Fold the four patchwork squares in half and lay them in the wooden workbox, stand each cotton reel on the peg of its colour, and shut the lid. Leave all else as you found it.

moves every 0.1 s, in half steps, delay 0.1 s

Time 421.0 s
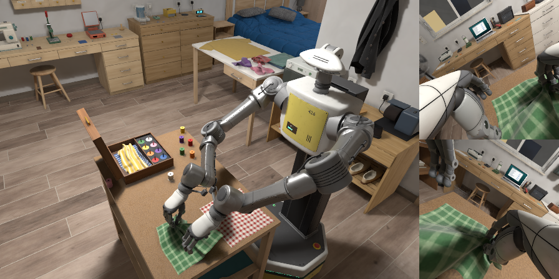C536 R467749440503599489420496441000t519552630i525568635m506555638r489555631e508705548 L491734408491599506580504560069t512492634i525406636m507406635r489406631e588634401

R502474501t499503499 L502488501
R502476501t499503499 L503490502
R502480501t499503499 L503492502
R502484501t499503499 L502494501
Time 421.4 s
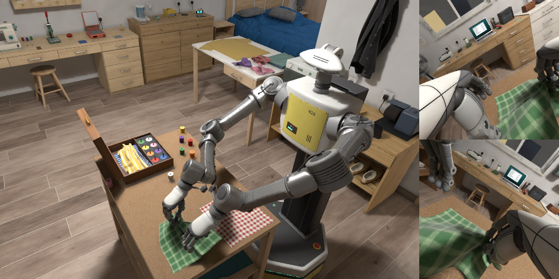C536 R467743440503599489420496441000t519552630i525568635m506555638r489555631e507703548 L491732408491599506580504560069t512492634i525406636m507406635r489406631e589633401

R502488501t499503499 L502494501
Rt499503499
Rt499503499
Rt499503499
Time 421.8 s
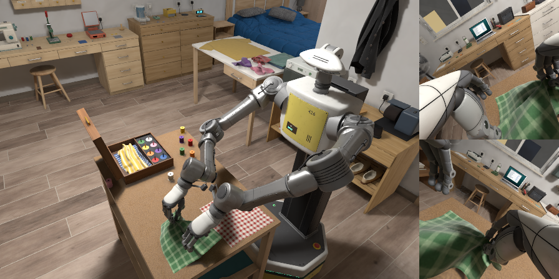C536 R467741440503599489420496441000t519552630i525568635m506555638r489555631e506702547 L491731408491599506580504560069t512492634i525406636m507406635r489406631e589632401

Rt499503499
Rt499503499
Rt499503499 Lt500502500i500498500m500498500r500498500
Rt499503499 L502498504t499505500i500495500m500495500r500494500
Rt499503499 L506500506t499509499i500492500m500491500r500491500
Rt499503499 L509502508t498510499i500490500m500490500r500490500
Rt499503499 L512502508t498511499i500492500m500489500r500490500
Rt499503499 L513504509499500502500t499509499i500494500m500491499r500491500
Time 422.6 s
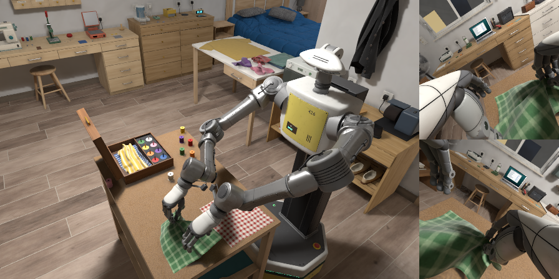C536 R467741440503599489420496441000t519552630i525568635m506555638r489555631e506702547 L492731409491599506580504560086t510500634i525398636m507398636r489397631e589633401

R501500503t499503499 L514504512t499506500i500495500m500494500
Rt499503499 L516508513499498502500i500496499
R502502501t499503499 L516510513e497508501
R502502501t499503499 L511514512
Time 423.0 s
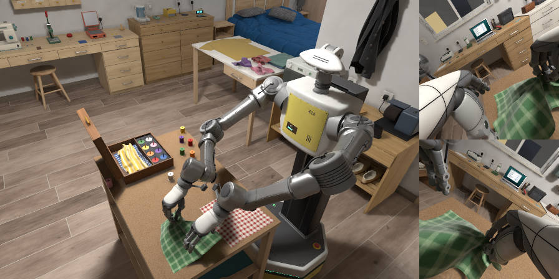C536 R467742440503599489420496441000t519552630i525568635m506555638r489555631e506702547 L494732411490599505580505560104t509509633i525390635m507388635r489388631e591634399

R502502501t499503499 L507514507
R501502503t499503499 L504518505
R502504501t499503499 L503518502
R502504501t499503499 L501518503
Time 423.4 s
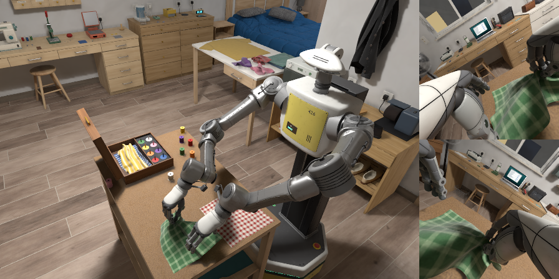C536 R467742440503599489420496441000t519552630i525568635m506555638r489555631e507703547 L496736412490599505579505561104t509509633i525389635m507388636r489388631e591636399

R503502502t499503499 L502518501
R503502502t499503499 L503518502
R502504501t499503499 L503518502
R502504501t499503499 L501518503
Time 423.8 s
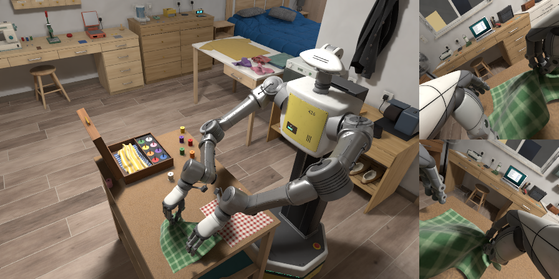C536 R467744440503599489420496441000t519552630i525568635m506555638r489555631e507703547 L496740412490599505579505560104t509509633i525389635m507388636r489388631e590640399

R501504503t499503499e499494497 L501518503
R501504503t499503499 L501518503
R501504503t499503499 L501518503
R502506501t499503499 L502518501
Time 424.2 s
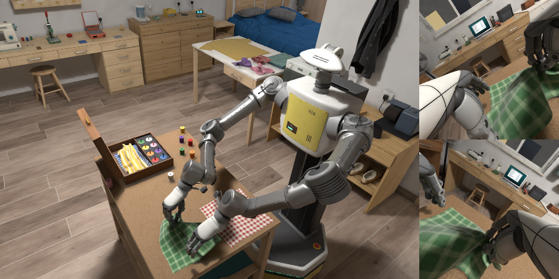C536 R467745440503599489420496441000t519552630i525568635m506555638r489555631e507703548 L496744412490599505579505560104t509509633i525389635m507388636r489388631e589644399

R502504501t499503499 L500516500e491514506
R502504501t499503499 L500518500
R502506501t499503499 L499518502
R502506501t499503499 L497518501
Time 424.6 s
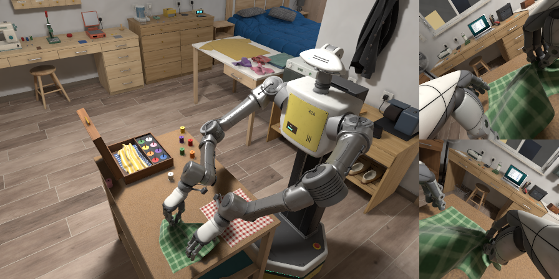C536 R467746440503599489420496441000t519552630i525568635m506555638r489555631e507704548 L495749412490599505580505560104t509509633i525389635m507388636r489388631e588647400

R502506501t499503499 L497518501
R502508501t499503499 L497518501
R502508504t499503499 L497516498
R502506504t499503499 L498516499
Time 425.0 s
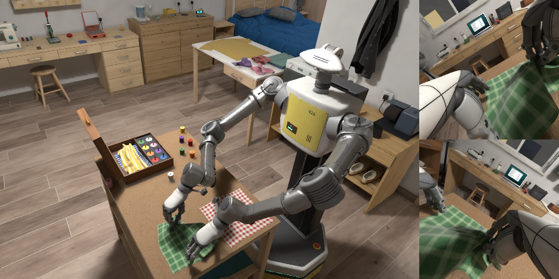C536 R467748440503599489420496441000t519552630i525568635m506555638r489555631e508704547 L494753412490599505579505560104t509509633i525389635m507388636r489388631e588651400

R501506503t499503499 L497512501
R502504501t499503499 L497508501500500500500
R502502501t499503499 L500506500
R502500501t499503499 L502504501
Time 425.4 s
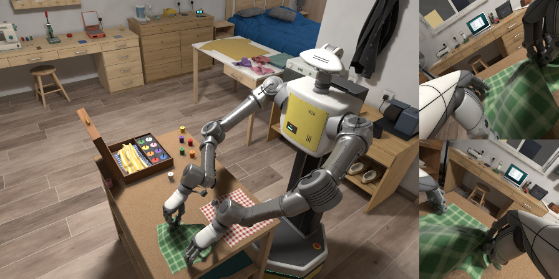C536 R467750440503599489420496441000t519552630i525568635m506555638r489555631e508705547 L493756412490599505580505560104t509509633i525389635m507388636r489388631e587654401

Rt499503499
Rt499503499
Rt499503499
Rt499503499
Rt499503499
R501498503498500499500t499503499 L501498503500498500500
Rt499503499 L498498503500496500500
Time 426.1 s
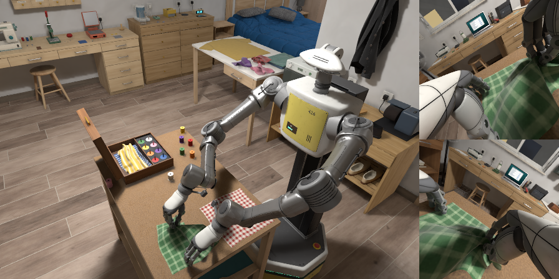C536 R467750440503599489420496441000t519552630i525568635m506555638r489555631e508705547 L493757412490599505580505560104t509509633i525389635m507388636r489388631e587654401

R502498504497500498500t499503499 L497496505500494500500
R501498503495500497500t499503499 L497496505500494500500
R501498503495500497500t499503499 L497496505500494500500
R501498503495502497500t499503499 L495496504500492500500e484502513
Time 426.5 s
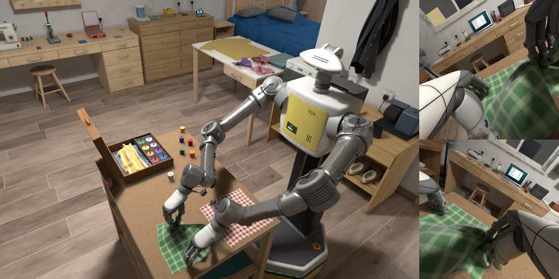C536 R467750440505599487419496441000t519552630i525568635m506555638r489555631e508706548 L493757412490599505577504563104t509509633i525389635m507388636r489388631e586654402

R502498501493502496500t499503499 L494496506500492500500e483500515
R502498501493500496500t499503499 L494498506500494500500e483500515
R501498503495500497500t499503499 L495498504500496500500e488504511
R501498503495502497500t499503499 L493498503500496500500
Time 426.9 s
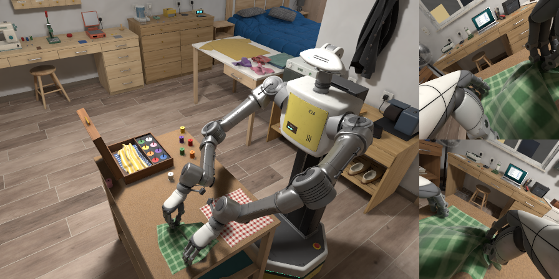C536 R467750440508598483419496442000t519552630i525568635m506555638r489555631e509707550 L491756413490599505574504567104t509509633i525389635m507388636r489388631e583654404

Rt499503499 L495502504
R503498502497502498500t499503499 L498506503500498500500
Rt499503499 L497504501
R502498501498502499500t499503499
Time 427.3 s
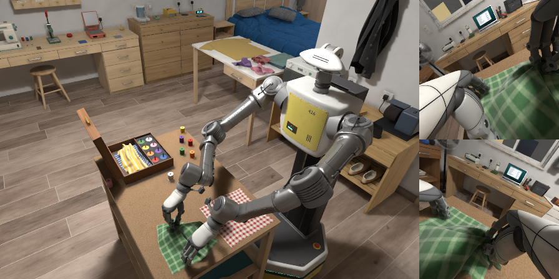C536 R467750440509598480418496443000t519552630i525568635m506555638r489555631e509707551 L490757413490599505573504569104t509509633i525389635m507388636r489388631e582655405

R502498501t499503499 L499500502
Rt499503499
Rt499503499
Rt499503499
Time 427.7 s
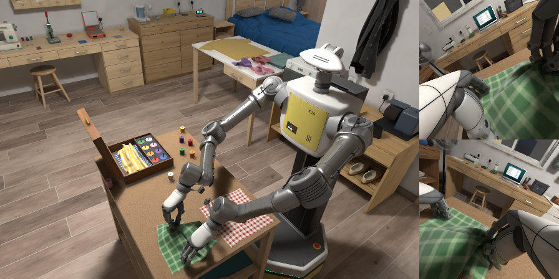C536 R467750440510597479418496443000t519552630i525568635m506555638r489555631e509708551 L489758413490599505572504569104t509509633i525389635m507388636r489388631e582655405

Rt499503499
Rt499503499
Rt499503499
Rt499503499
Rt499503499
Rt499503499
Rt499503499
R503498499t499503499
Rt499503499
Rt499503499 L502500501
Rt499503499 L502502501
Rt499503499 L502504501
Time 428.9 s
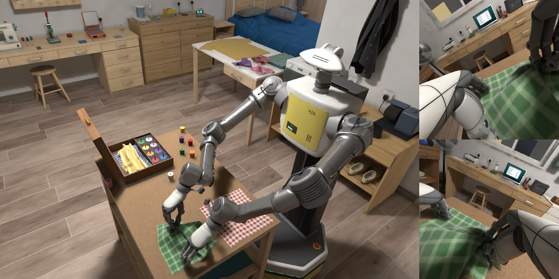C536 R467750440510597479418496443000t519552630i525568635m506555638r489555631e509708550 L489758413490599505572504569104t509509633i525389635m507388636r489388631e582655405

Rt499503499 L502504501
Rt499503499 L502506501
Rt499503499 L501506503
Rt499503499
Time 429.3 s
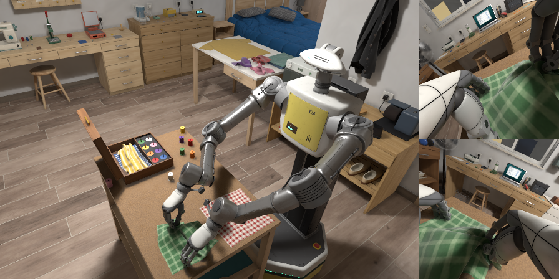C536 R467750440510597479418496443000t519552630i525568635m506555638r489555631e509708550 L489759413490599505572503569104t509510633i525389635m507388636r489388631e581656406

R502498501t499503499
Rt499503499
Rt499503499 Lt500499501
Rt499503499 L503506502
Rt499503499
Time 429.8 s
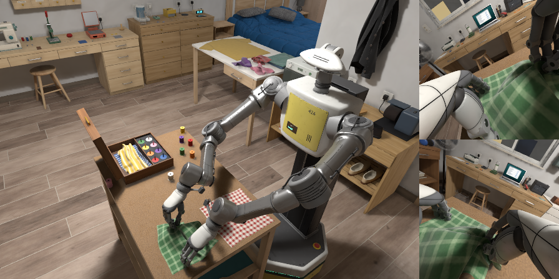C536 R467750440510597479418496443000t519552630i525568635m506555638r489555631e509708550 L489759413490599505572503569104t509510633i525389635m507388636r489388631e581656406

Rt499503499 Lt500499500
Rt499503499
Rt499503499
Rt499503499 Lt500499501i500505501m500502500r500502500
Rt499503499 Lt500497501i500507501m500504500r500505500
Rt499503499 L502504504
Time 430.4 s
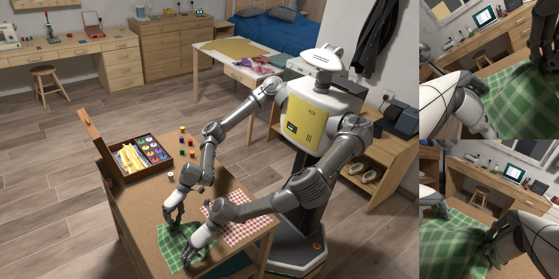C536 R467750440510597479418496443000t519552630i525568635m506555638r489555631e509708550 L489759413491599506572503569103t509509633i525392635m507389635r489389631e581656406

Rt499503499 Li500504500m500505500r500505500
Rt499503499 Li500504500m500505500r500505500
Rt499503499 Lm500505500r500505500
Rt499503499 Lt500501500i500504500m500505500r500505500
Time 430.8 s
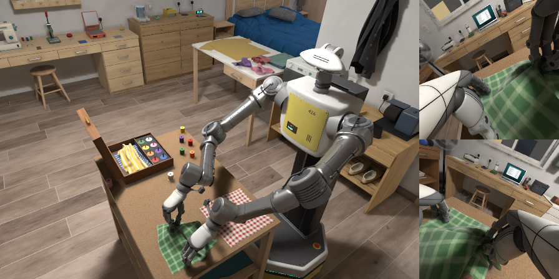C536 R467750440510597479418496443000t519552630i525568635m506555638r489555631e509708550 L489759413491599506573503569097t509509633i525398636m507393635r489395631e581656406

Rt499503499 Lm500505500r500505500
Rt499503499 Li500503500m500505500r500505500
Rt499503499 L503506502i500504500m500505500r500505500
Rt499503499 Lm500505500r500505500
Rt499503499 Li500504500m500505500r500505500
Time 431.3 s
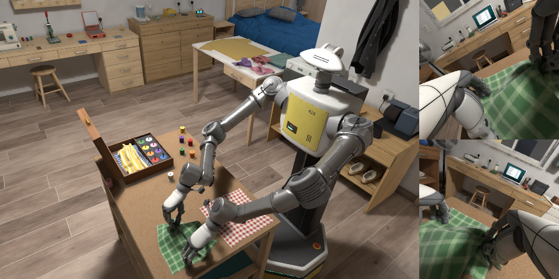C536 R467750440510597479418496443000t519552630i525568635m506555638r489555631e509708550 L489759413490599505573503569093t509510633i525403636m507399635r489403631e581656406

Rt499503499 Li500504500m500505500r500505500
Rt499503499 L504504505i500504500m500505500r500505500
Rt499503499 Li500504500m500505500r500505500
Rt499503499 Li500504500m500505500r500505500
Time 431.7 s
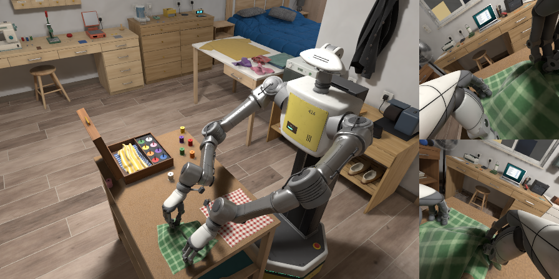C536 R467750440510597479418496443000t519552630i525568635m506555638r489555631e509708551 L489759413490599505572503569090t509510633i525407636m507401635r489409631e581656406

Rt499503499 L503506502i500504500m500505500r500505500
Rt499503499 Li500505500m500505500r500505500
Rt499503499 Li500505500m500505500r500505500
Rt499503499 Li500505500r500505500
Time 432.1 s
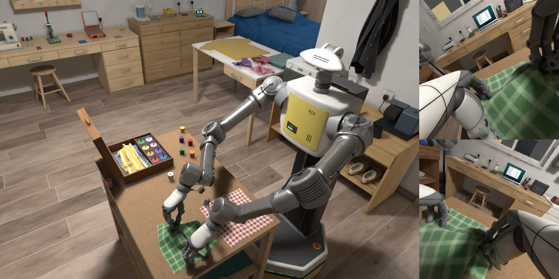C536 R467750440510597479418496443000t519552630i525568635m506555638r489555631e509708551 L489759413490599505572503569085t509510633i525413636m507405635r489416631e581656406

Rt499503499 Li500506500m500505500r500505500
Rt499503499 Li500506500r500505500
Rt499503499 Li500506500r500505500
Rt499503499 Li500506500m499505500r500505500
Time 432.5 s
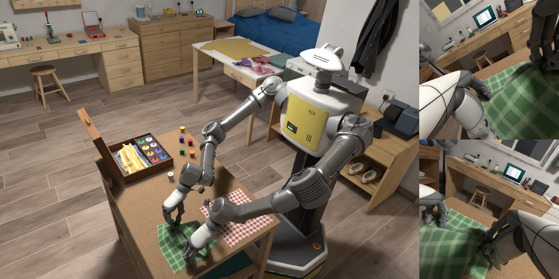C536 R467750440510597479418496443000t519552630i525568635m506555638r489555631e509708551 L489759413490599505572504569081t509510633i525420636m507406635r489422631e581656406

Rt499503499 Li500506500r500505500
Rt499503499 Li500506500r500505500
Rt499503499 L503504502i500506500m500505500r500505500
Rt499503499 Li500506500r500505500
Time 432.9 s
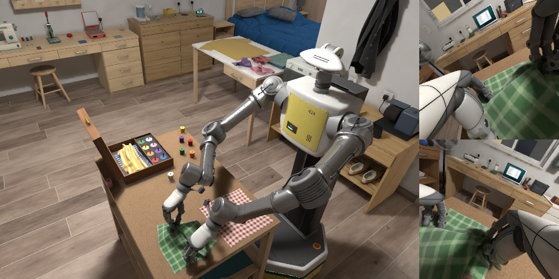C536 R467750440510597479418496443000t519552630i525568635m506555638r489555631e509708550 L489759413490599505573504569077t509510633i525428636m507407635r489429631e581656406

Rt499503499 L505506503i500507500m500505500r500505500
Rt499503499 Li500507499m500505500r500505500
Rt499503499 Li500507499r500505500
Rt499503499 Li500506500m500505500r500505500
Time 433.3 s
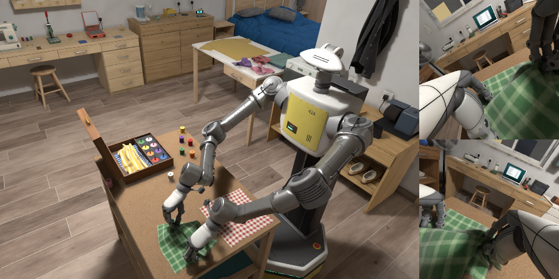C536 R467750440510597479418496443000t519552630i525568635m506555638r489555631e509708550 L489759413490599505572504569073t509510633i525435636m507408635r489434631e582656406

Rt499503499 Li500505500r500505500
Rt499503499 Li500505500m500505500r500505500
Rt499503499 Li500506500r500506500
Rt499503499 Li500506499r500506500
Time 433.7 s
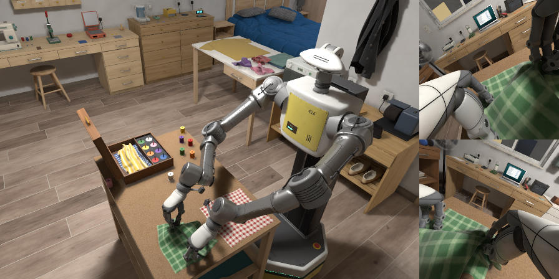C536 R467750440510597479418496443000t519552630i525568635m506555638r489555631e509708551 L489759413490599505572504569069t509510633i525442636m507409636r489441632e582656406

Rt499503499 Li500505499m500505500r500506500
Rt499503499
Rt499503499
Rt499503499 Lm500506499
